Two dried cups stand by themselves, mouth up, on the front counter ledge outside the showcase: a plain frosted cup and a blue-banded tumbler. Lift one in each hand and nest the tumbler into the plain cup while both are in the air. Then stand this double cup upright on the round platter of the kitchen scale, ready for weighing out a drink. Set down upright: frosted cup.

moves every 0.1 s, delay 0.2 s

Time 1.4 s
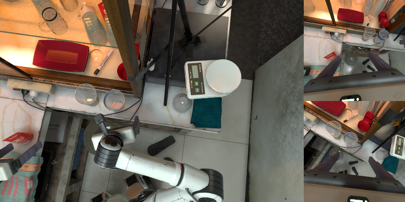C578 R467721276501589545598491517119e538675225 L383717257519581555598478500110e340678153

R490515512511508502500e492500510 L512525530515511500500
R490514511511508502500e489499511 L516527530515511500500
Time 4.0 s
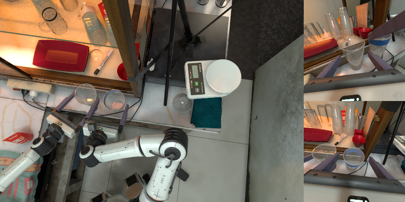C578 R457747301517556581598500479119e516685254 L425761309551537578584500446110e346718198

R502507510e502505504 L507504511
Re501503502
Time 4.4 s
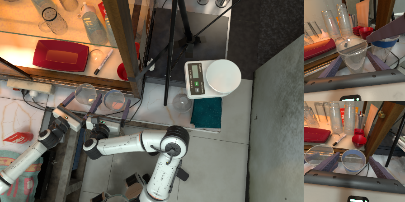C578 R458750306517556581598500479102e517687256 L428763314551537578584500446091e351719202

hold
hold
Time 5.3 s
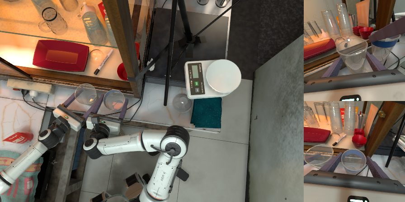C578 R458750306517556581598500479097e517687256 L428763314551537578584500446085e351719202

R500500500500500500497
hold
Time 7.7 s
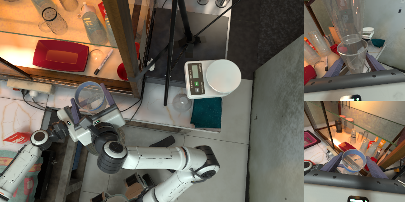C578 R447680294460556572587500549093e537684240 L451733294576537553557500418082e374683193

hold
hold
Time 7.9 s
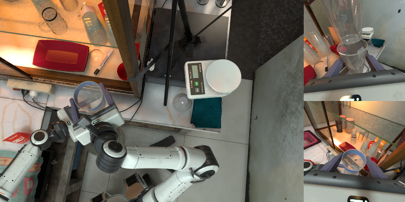C578 R447680295460556572587500549093e537684240 L451733294576537553557500418082e374683193

R500509499
R500519498
R501527499
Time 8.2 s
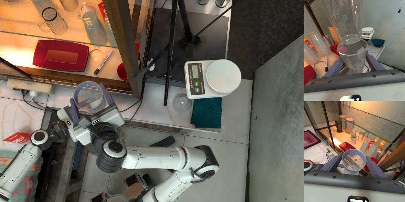C578 R447681294460556572587500549093e537684240 L451733294576537553557500418082e374683193

R500531500500500499500
R500533500
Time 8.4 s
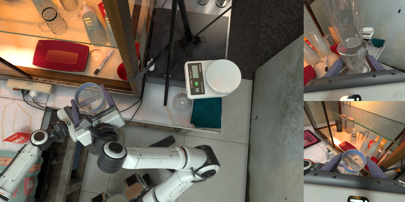C578 R447686294460556573587500549093e539687241 L451733294576537553557500418082e374683193

R500533500e509516507
R500531500e508517508
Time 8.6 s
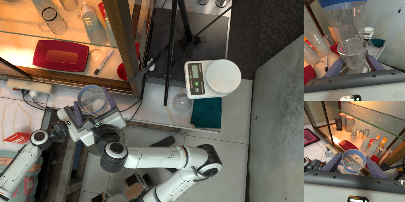C578 R447693294460556573587499549093e541689242 L451733294576537553557500418082e374683193

R500530500
R500524500
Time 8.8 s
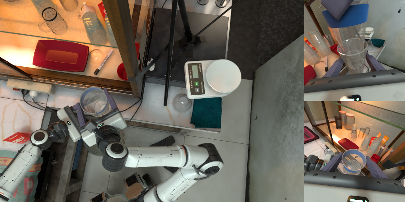C578 R447700294460556573587499549093e543693244 L451733294576537553557500418082e374683193

R500517499
R501513500
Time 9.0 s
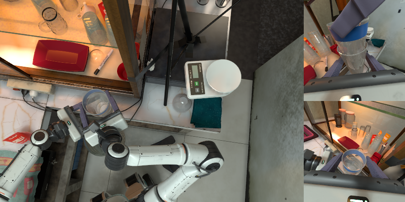C578 R447707294460556573587499549093e544695244 L451733294576537553557500418082e374683193

R500511500
R500507499
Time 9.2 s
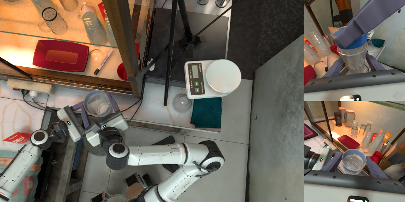C578 R447710294460556573587499549093e545697244 L451733294576537553557500418082e374683193

R500503499
hold
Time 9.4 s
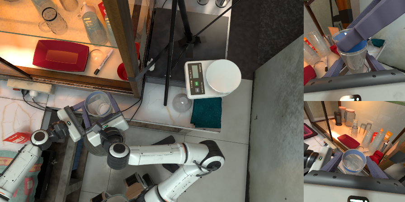C578 R447712294460556573587499549093e545697245 L451734294576537553557500418082e374683193

hold
R500501500500500500508 L500499501500499499496
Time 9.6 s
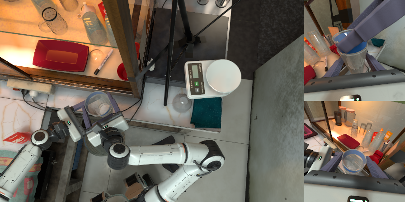C578 R447712294460556573587499549093e545697245 L451734294576537553557500418082e374683193

L500499501500499499508
hold
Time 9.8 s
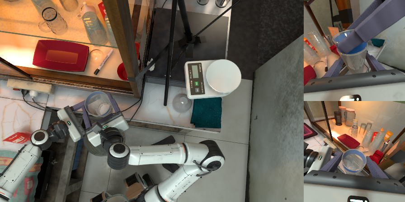C578 R447712294460556573587499549093e545697245 L451733294576537553557501418082e374683193

hold
R500501500 L500500499
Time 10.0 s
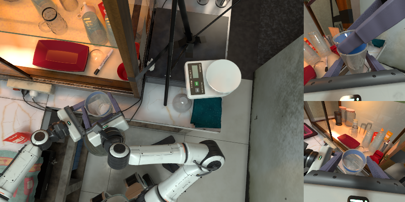C578 R447712294460556573587499549101e545697245 L451733295576536554558500418083e374683193

R500506500
R500511501
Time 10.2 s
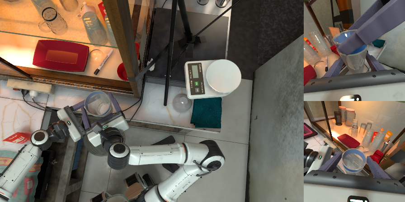C578 R447712294460556573587499549101e545697245 L451733294576536554558500418083e374683193

R500515501
R500517501
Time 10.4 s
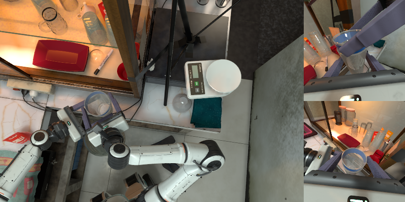C578 R447715294460556573587499549101e546698245 L451733294576536554558500418083e374683193

R499515501
R499511501
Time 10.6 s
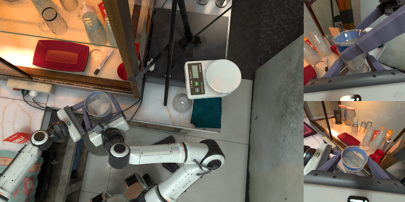C578 R447719295460556573587499549101e546700245 L451733294576536554558500418083e374683193

R500506500
hold
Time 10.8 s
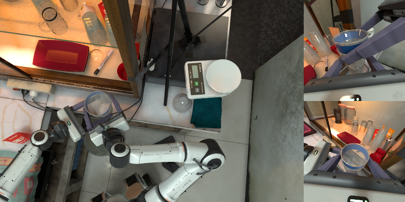C578 R446721295460556573587499549101e547700246 L451733294576536554558500418083e374683193

R500500500
R500499500500500500497
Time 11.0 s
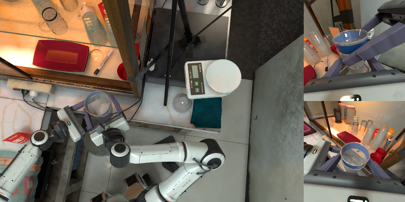C578 R446722295460556573587499549101e547701246 L451733294576536554558500418083e374683193

hold
R500500500
R500500500500500500496
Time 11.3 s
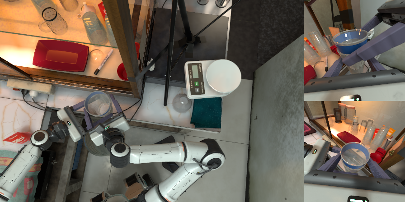C578 R446722295460556573587499549101e547701246 L451733294576536554558500418083e374683193

R500500500500500500497
hold
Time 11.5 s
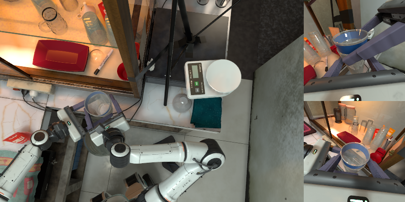C578 R446722295460556573587499549097e547701246 L451733294576536554558500418083e374683193

R500500500500500500497
hold
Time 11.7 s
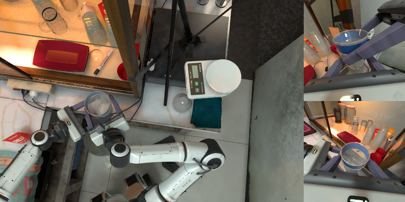C578 R446722295460556573587499549095e547701246 L451733294576536554558500418083e374683193

R500500500500500500497
hold
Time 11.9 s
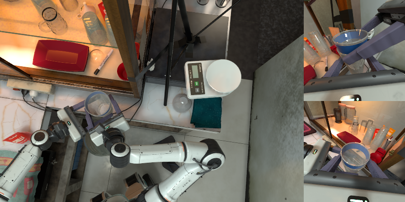C578 R446722295460556573587499549092e547701246 L451733294576536554558500418083e374683193

hold
hold
L500500500500500500531
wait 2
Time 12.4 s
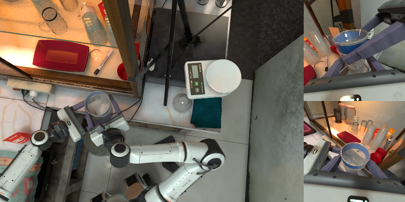C578 R446722295460556573587499549092e547701246 L451733294576536554558500418083e374683193

hold
hold
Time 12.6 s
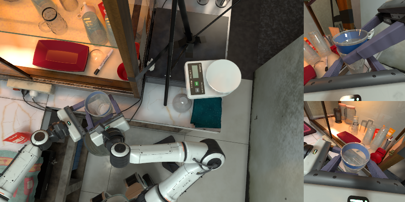C578 R446722295460556573587499549092e547701246 L451733294576536554558500418106e374683193

hold
R506498500500501500500 L497498497
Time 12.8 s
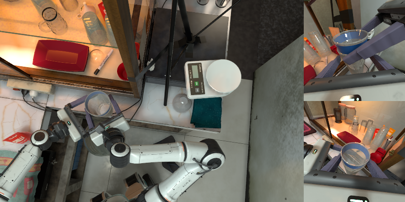C578 R446722295460556573587499549092e547701246 L451733294576536554558500418114e374683193

R516496501500503501500 L491495493
R528493501499506501500 L483492488
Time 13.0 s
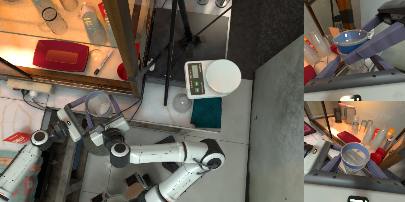C578 R447721295460556573588499548092e547701245 L451733294576536554558500418114e373683192

R540491501499509501500 L477489484
R548489502500511502500e518525493 L471486480
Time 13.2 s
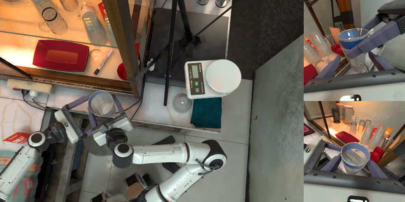C578 R453720295463556574590500545092e550704244 L447731292576536554558500419114e370681189

R553489503500512502500e516528494 L468484478
R555489505500512501500 L468484478e477491474
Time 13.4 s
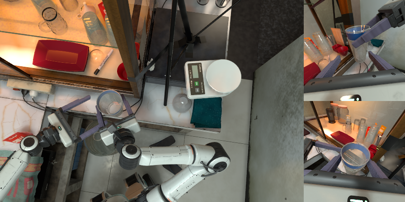C578 R464718295468555577593502537092e554710242 L441728287576536554558500419114e366678184

R555490507500513501500 L471486480e479494476
R554490509499513501500 L477489484e487495480
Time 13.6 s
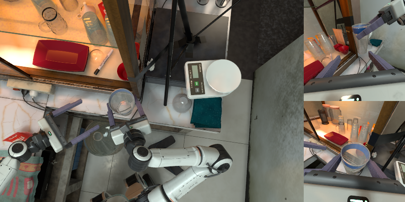C578 R476716296474555579596503529092e558716241 L434725282576536554558500419114e361676178

R555491510499512501500 L484492489e493496486
R556492511500512500500 L491495494
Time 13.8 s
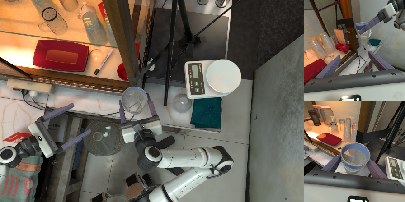C578 R487713298481555581598504520092e560721240 L428722279576536554558500419114e358675173

R556492513500513500500 L496498498
R554493514500512500500
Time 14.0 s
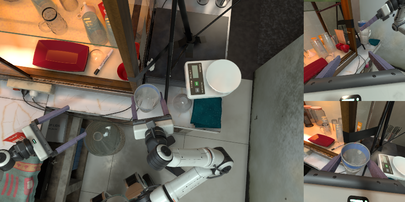C578 R499712300488556582599505512092e561727239 L426721277576536554558500419114e357674171

R554494515500512500500
R555494517500512499500
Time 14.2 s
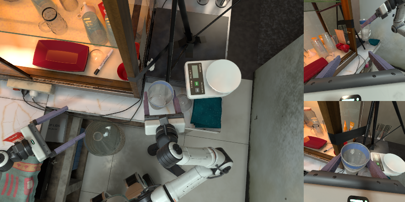C578 R511710303494556583600505503092e562731238 L426721277576536554558500418114e357674171

R554495518500512499500
R553495519500512499500
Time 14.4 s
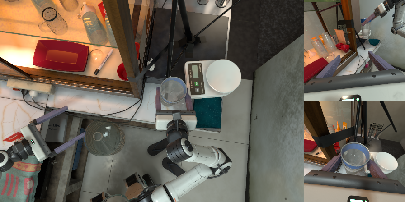C578 R523709307501556583600505495092e562733238 L426721277576536554558500418114e357674171

R553496520500511499500
R552497521500511499500
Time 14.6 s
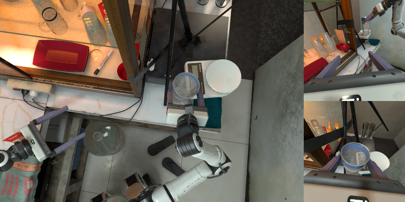C578 R534708311509557582599505487092e562735238 L426721277576536554558500418114e357674171

R552497523501511498500
R551497524501511498500
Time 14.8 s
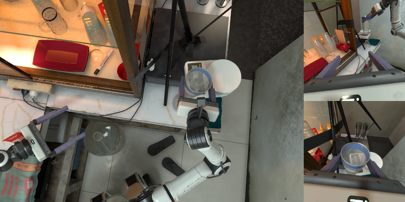C578 R546708315515557581598504479092e562736238 L426721277576536554558500418114e357674171

R550498524500510498500
R549498525500510497500
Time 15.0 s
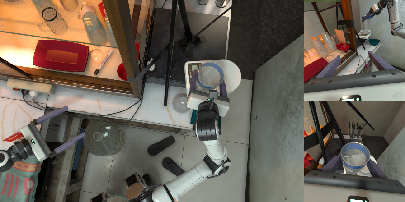C578 R557708321522557579596503472092e562736238 L426721277576536554558500418114e357674171

R547499525500510497500
R538504520501508498500
